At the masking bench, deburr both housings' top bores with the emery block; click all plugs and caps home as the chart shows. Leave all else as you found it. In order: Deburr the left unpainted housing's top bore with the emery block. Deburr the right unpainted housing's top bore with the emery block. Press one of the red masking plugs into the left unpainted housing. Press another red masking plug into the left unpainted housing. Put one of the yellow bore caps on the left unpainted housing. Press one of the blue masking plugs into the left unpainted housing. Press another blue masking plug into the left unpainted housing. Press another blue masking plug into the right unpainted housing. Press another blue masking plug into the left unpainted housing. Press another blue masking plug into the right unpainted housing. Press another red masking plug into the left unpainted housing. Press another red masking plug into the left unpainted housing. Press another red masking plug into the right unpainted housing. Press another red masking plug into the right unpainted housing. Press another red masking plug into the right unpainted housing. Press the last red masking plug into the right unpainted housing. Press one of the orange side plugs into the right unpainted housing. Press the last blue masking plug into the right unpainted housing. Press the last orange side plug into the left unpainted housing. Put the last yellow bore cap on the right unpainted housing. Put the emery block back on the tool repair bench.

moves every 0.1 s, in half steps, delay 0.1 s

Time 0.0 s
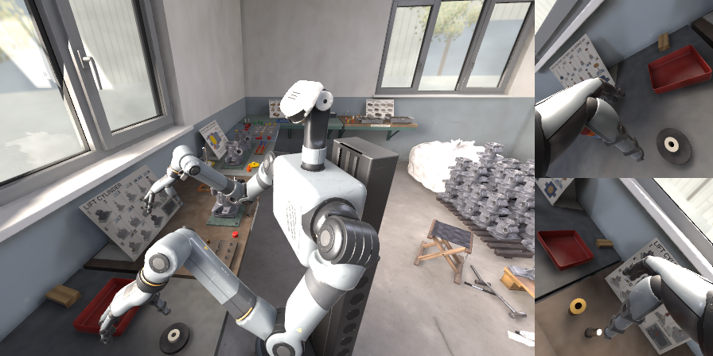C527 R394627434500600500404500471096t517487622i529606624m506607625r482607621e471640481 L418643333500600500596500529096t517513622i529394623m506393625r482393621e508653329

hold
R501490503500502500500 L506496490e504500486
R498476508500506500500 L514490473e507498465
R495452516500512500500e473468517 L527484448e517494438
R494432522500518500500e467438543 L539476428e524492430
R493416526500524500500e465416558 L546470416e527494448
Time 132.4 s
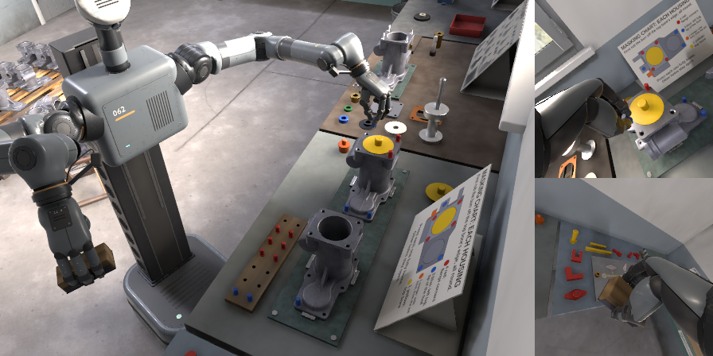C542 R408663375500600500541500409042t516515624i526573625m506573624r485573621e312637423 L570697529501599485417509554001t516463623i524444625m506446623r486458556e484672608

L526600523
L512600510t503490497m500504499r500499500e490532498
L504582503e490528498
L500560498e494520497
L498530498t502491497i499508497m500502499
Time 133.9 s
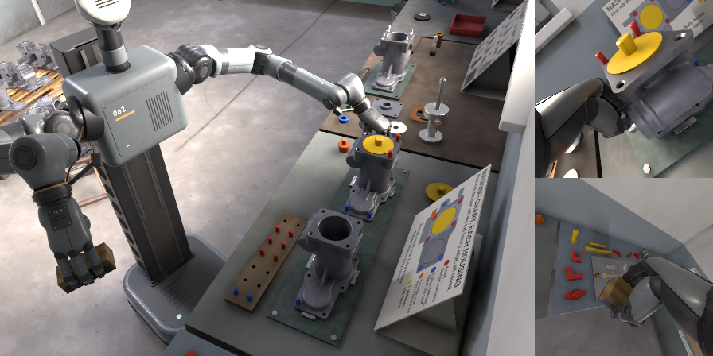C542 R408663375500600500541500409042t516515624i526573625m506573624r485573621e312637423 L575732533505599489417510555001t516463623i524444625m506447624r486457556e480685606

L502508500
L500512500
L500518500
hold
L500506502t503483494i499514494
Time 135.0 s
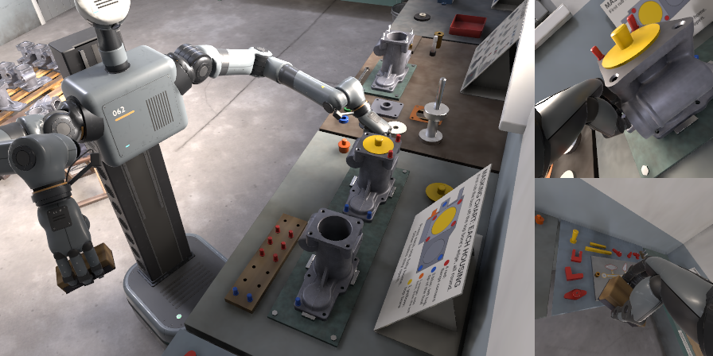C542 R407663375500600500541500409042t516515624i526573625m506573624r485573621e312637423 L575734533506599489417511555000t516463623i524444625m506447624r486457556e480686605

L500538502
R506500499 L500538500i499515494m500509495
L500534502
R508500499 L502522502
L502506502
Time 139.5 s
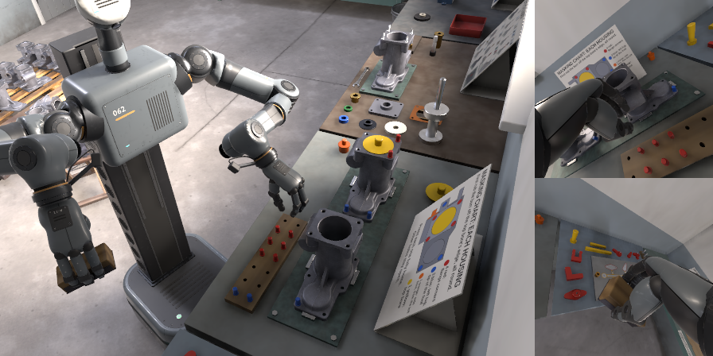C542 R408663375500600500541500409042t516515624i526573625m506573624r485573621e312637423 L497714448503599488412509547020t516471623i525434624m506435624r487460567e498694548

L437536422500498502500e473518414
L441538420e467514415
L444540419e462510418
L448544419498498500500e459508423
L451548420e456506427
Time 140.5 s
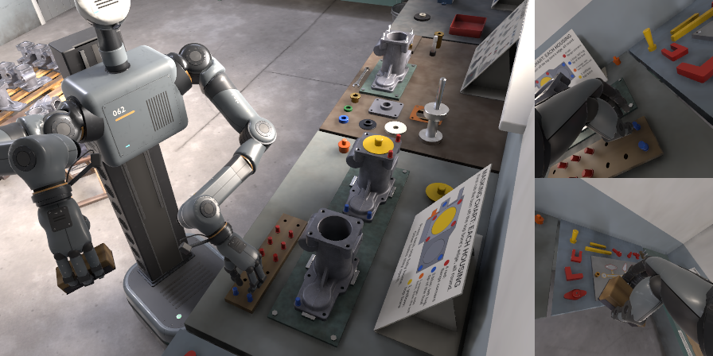C542 R408663375500600500541500409042t516515624i526573624m506573624r485573621e312637423 L472739410504599488411509544020t516471623i525434624m506435624r487460567e479698512

hold
hold
hold
L504516503
L507530505t501498500i500502500m500502500
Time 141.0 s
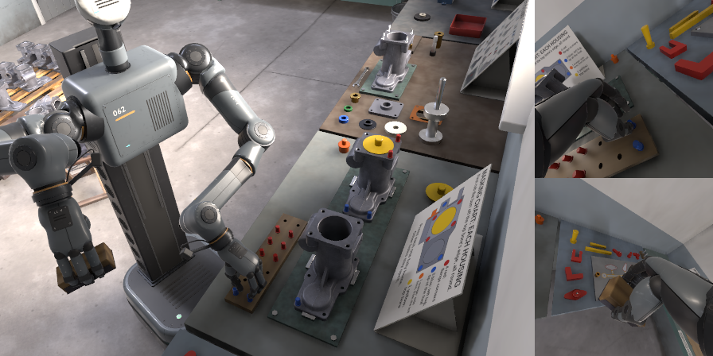C542 R408663375500600500541500409042t516515624i526573624m506573624r485573621e312637423 L472741410503599487411509544020t516471623i525434624m506435624r487460567e479699513

L505532505t501496500i500504500m500504500
L502526502
L500516502t500497500i500504500m500504500
L498504500t500497500i500504500m500504500
R498498502 Lt500497500i500504500m500504500
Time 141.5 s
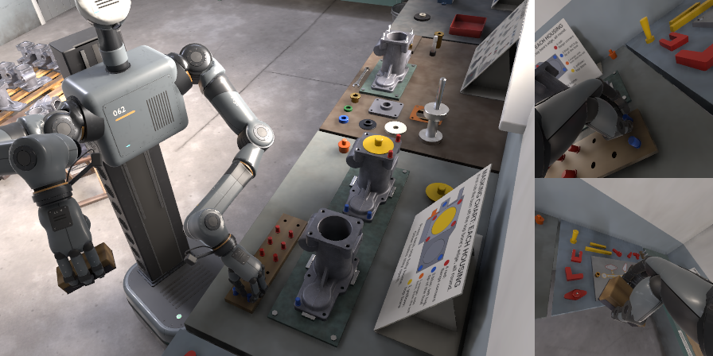C542 R408663375500600500541500409042t516515624i526573624m506573624r485573621e312637423 L473748410503599487411509544011t517467623i525439624m506440624r487460567e478701514

Lt500497500i500504500m500504500
Lt500501500i500505500m500504500
R502500500 L502496502t500499500i500501500m500499500
R502500500t504535491i497481495m501490497r502494498 L502482500t501491497i500503498m500503498r500500499
L502466502t502482494i500506497m500506497r500500497
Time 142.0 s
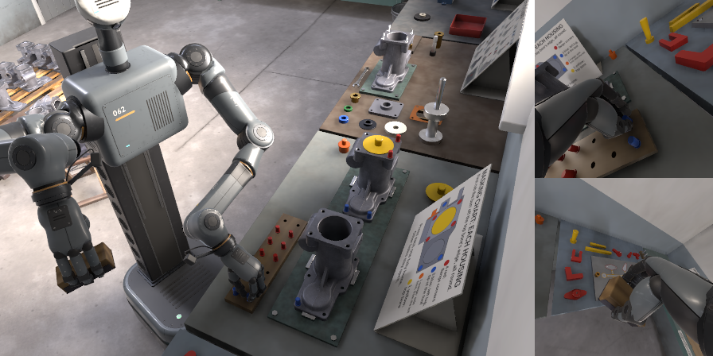C542 R408663375500600500541500409042t516515624i526573624m506573624r485573621e312637423 L473747410503599487411509544007t517467624i524443625m506444625r487460567e478701514

L510450512t501485495e521484508
L522442526500502500500t501488496r500500497
L537434541r500500497
L545432555500502500500r500500497
L550432562500504500500r500500497
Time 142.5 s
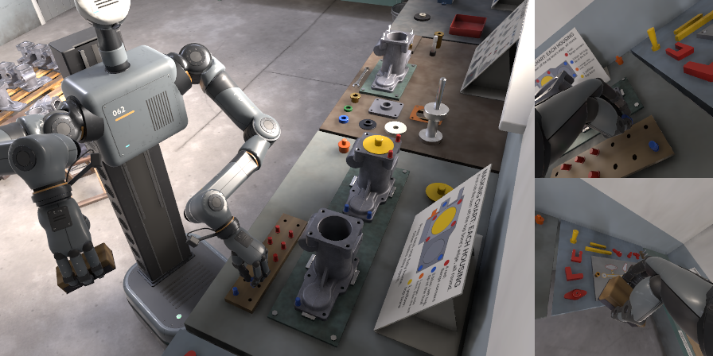C542 R408663375500600500541500409042t516515624i526573624m506573624r485573621e312637423 L478732417503599486411509545003t517463623i524443624m506444624r487460562e487698522

L551436564502504500500e546480559
L553440568502504500500t501489496r500499497e543478565
L552444572i500506498e538480570
L553452577502504500500r500499498
L555458577r500499499
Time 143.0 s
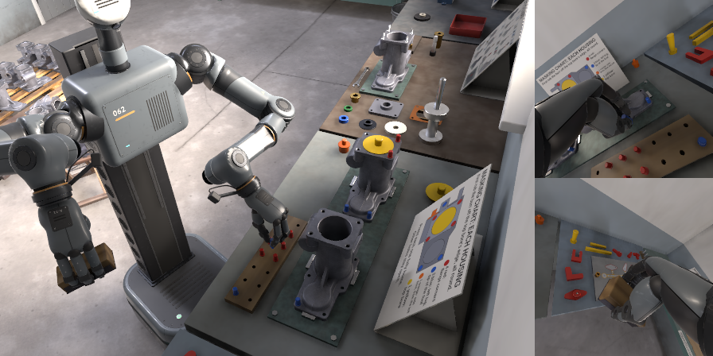C542 R408663375500600500541500409042t516515624i526573624m506573624r485573621e312637423 L492716435502599486413509548003t517463623i524443624m506444624r487459558e498693540

L559462578500504500500t501490497m500505497r500499499
L563466577500504500500e518474591
L573470568e513468584
L582474553500502500500e508470570
R498498500 L591478527500504500500e506474544
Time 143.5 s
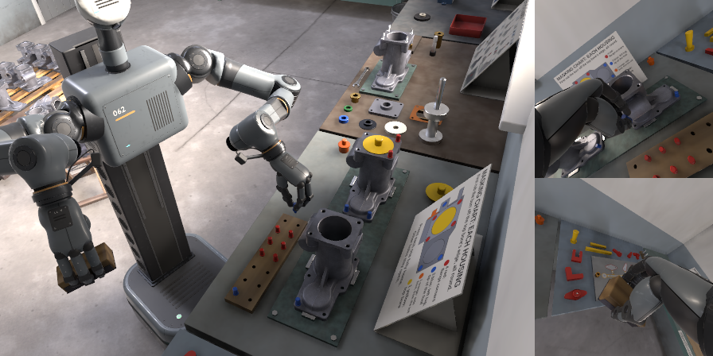C542 R408663375500600500541500409042t516515624i526573624m506573624r485573621e312637423 L510706455502599486415509551003t517464623i524443624m506444624r486458557e502686563

L595488503502504500500e508478514
L590510484
L575538477500502500500
R500500500 L548566480498504500500
L526582489
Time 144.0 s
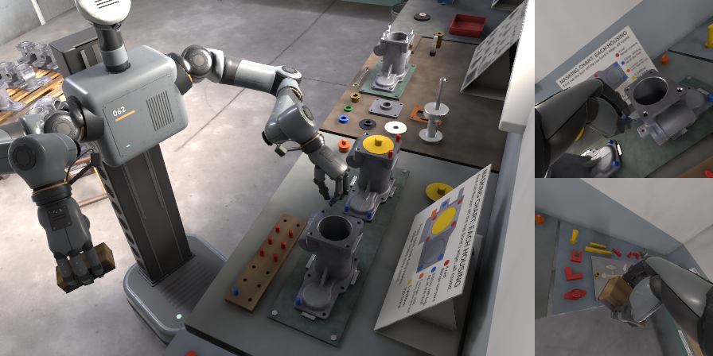C542 R408663375500600500541500409042t516515624i526573624m506573624r485573621e312636423 L531707454501599487416508554003t517464623i524443624m506444624r486458557e503684563

L509574496
L500554500
L498528500
R500500500 L498512500
hold
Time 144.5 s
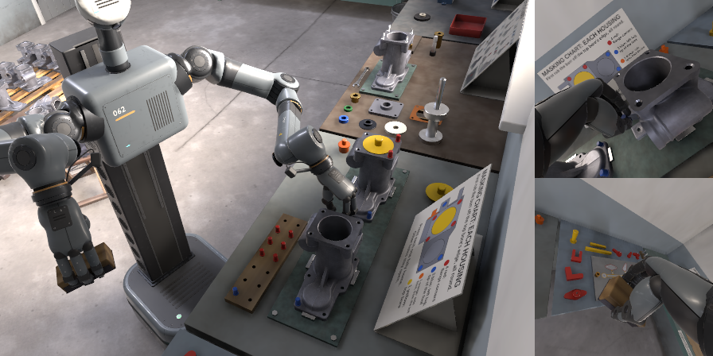C542 R408663375500600500541500409042t516515624i526573624m506573624r485573621e312637423 L534723453501599486417509555003t517464623i524443624m506444624r486458557e500690563

hold
L496512499505500495500t502487496m500506498
L492524501508500491500t503479491i499510496m500510495
L492532501505500495500t503478491i499511496m500511495
L494536501502500498500t503478491i499512496
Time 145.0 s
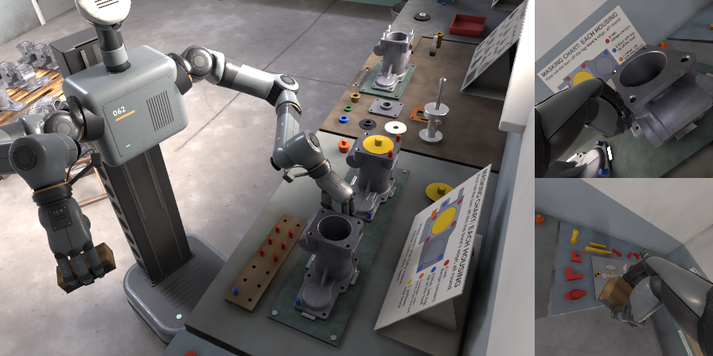C542 R408663375500600500541500409042t516515624i526573624m506573624r485573621e312637423 L533727453505599489417510555002t517462622i524443624m506444624r486458557e499692562

L498528500i499512495e498504500
L502516500
L504508501
L502510500
L500514500
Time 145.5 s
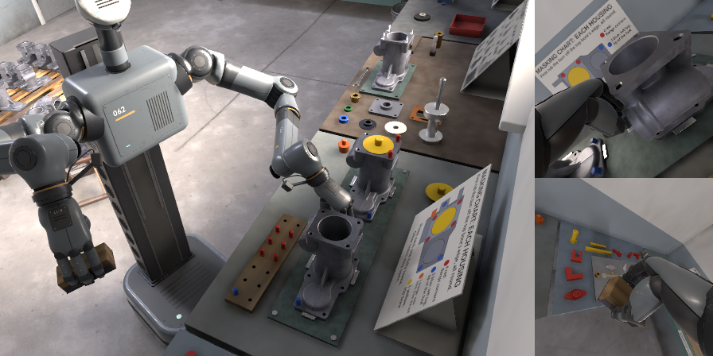C542 R408663375500600500541500409042t516515624i526573624m506573624r485573621e312637423 L534732453505599490417510555002t517462623i524444624m506444624r486458557e499692562

L500516500
L500512502
hold
hold
L498504498
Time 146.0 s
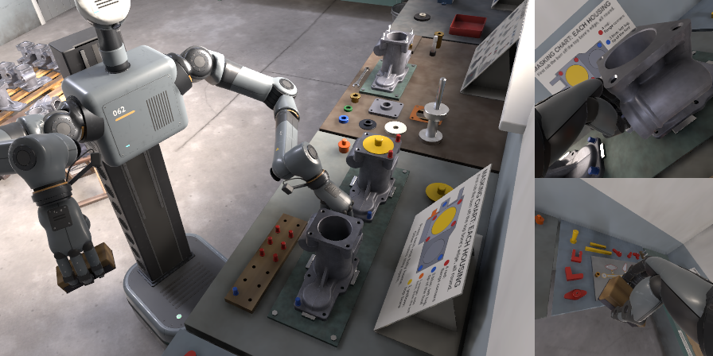C542 R408663375500600500541500409042t516515624i526573624m506573624r485573621e312637423 L534735453505599490417510555002t517462623i524444624m506444624r486458557e498693562

L500504500
hold
L498514500
L498524500
L498530500
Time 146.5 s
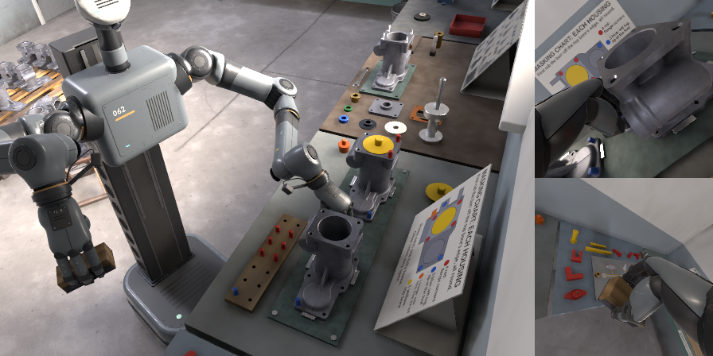C542 R408663375500600500541500409042t516515624i526573624m506573624r485573621e312637423 L534735453506599489417511555002t517462623i524444624m506444624r486458557e498694562

R502500498 L500536500
L500538500
L498532500
L498520500
L500506498
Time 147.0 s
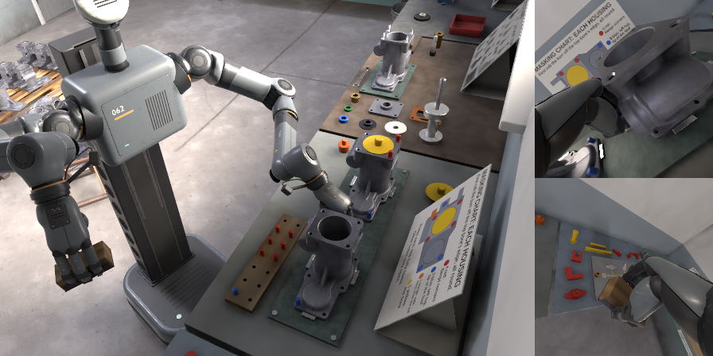C542 R407663375500600500541500409042t516515624i526573624m506573624r485573621e312636423 L534735453507599489417512555001t517462622i524444624m506444624r486458557e498694562

L500496498
L498490500
L498490500
L498490498
R498498502 L498490500
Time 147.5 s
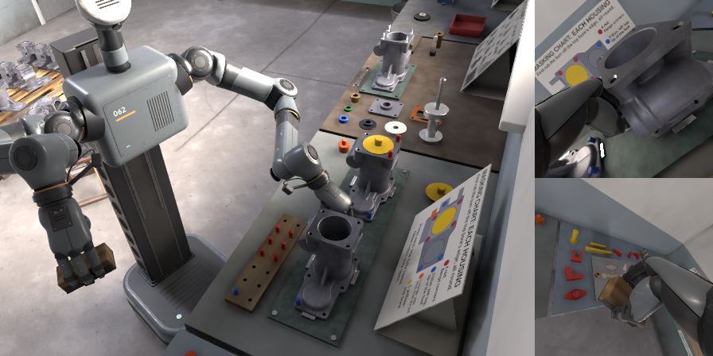C542 R408663375499600500541500409042t516515624i526573624m506573624r485573621e312637423 L534735453505599490417509555002t517462623i524444624m506444624r486458557e498694561

hold
Lt502483493i499509497m500508496
L498496500t501494498i500503499m500503499
L498500500t500501500i500499500m500499500
Lt500501500i500499500m500499500
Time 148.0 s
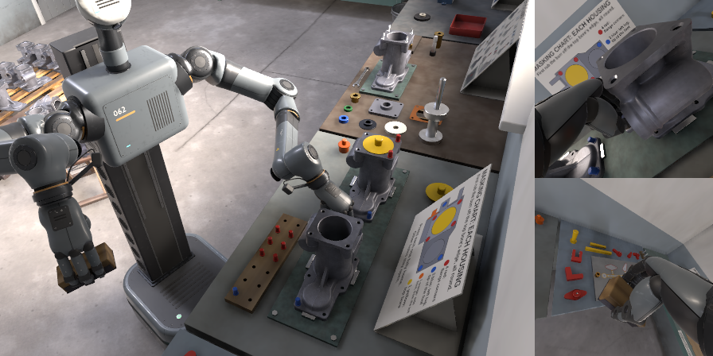C542 R408663375500600500541500409042t516515624i526573624m506573624r485573621e312637423 L534735453505599490417510555004t517464623i524443624m506443625r486458557e498694562

L498498500t500499500
L500484500t500499500
L498470502t500503500i500497500m500497500
L485466514t500507500i501493500m500492499r500501504e508482514
L472474530502498500500i501494500m500493500r500502506
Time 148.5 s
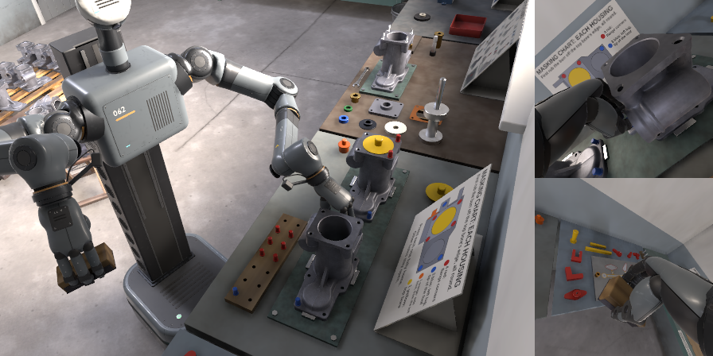C542 R408663375500600500541500409042t516515624i526573624m506573624r485573621e312637423 L533730453505599489417510555009t517466623i525440624m506440624r486458557e499693562

L453480548504494501500t500504500m500496500r500502507
L436486560504492499500r500501505
L422496563504492499500r500500504
L416506558504490499500
L416526536506490499500e485520514
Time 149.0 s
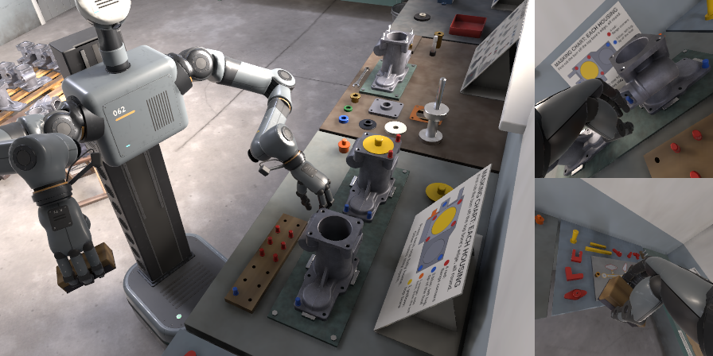C542 R408663375500600500541500409042t516515624i526573624m506573624r485573621e312637423 L515727468507599492414510550019t517471623i525436624m506435624r487460566e496692575

L423546508506492501500e486530485
L441552475504494501500e489538459
L461550456
Rt502535491i497481495m501490496r502495499 L478542464502498500500
L491532482
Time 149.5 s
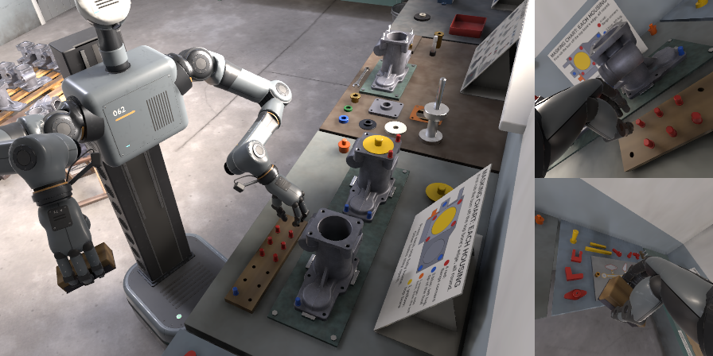C542 R408663375500600500541500409042t516515624i526573624m506573624r485573621e312637423 L501739463508600496411509545020t517471623i525436624m506435624r487460566e493701566

L499516496
hold
hold
hold
L500514502
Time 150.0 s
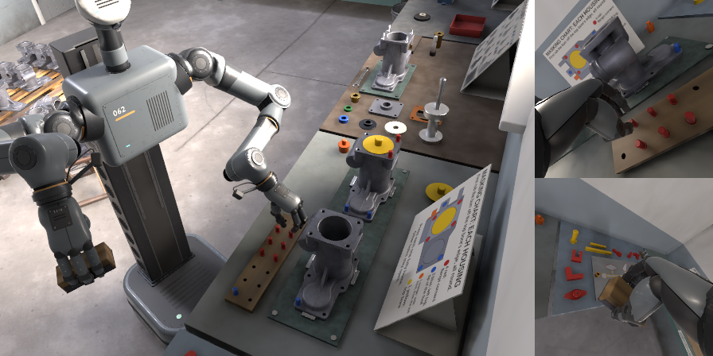C542 R408663375500600500541500409042t516515624i526573624m506573624r485573621e312637423 L501741463507600496411508545020t517471623i525436624m506435624r487460566e493702565

L501528504t500499500i500501500m500502500
L502532502t500497500i500504500m500504500
L500524500m500504500
L498514500t500497500i500504500m500505500
Lt500497500i500504500m500504500
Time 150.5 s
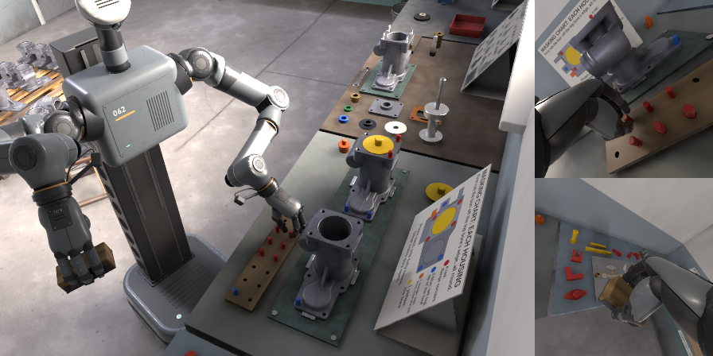C542 R408663375500600500541500409042t516515624i526573624m506573624r485573621e312637423 L501747463507600496411508545013t517469623i525439624m506439624r487460566e491703566

Li500504500m500505500
Lt500497500i500504500m500505500
Lt500497500i500504500m500505500
L502496502t500502500i500505500m500499500
L500480502t501493498i500503499m500503498r500500499
